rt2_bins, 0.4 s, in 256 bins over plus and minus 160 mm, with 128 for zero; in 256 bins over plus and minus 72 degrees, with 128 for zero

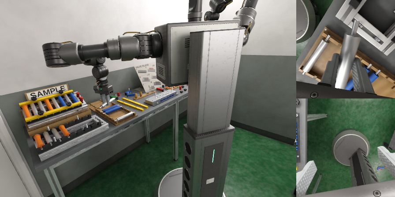R 317 -283 423, 0 0 -100, -62 -78 0, 110. L 280 482 152, 2 1 -100, 62 79 1, 24. Base. Camera -653 419 525, 90 -21 -38, -26 -96 -7

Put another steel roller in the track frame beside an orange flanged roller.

0 128 128 128 128 128 128 0 95 197 132 126 126 178 223 128 128 128
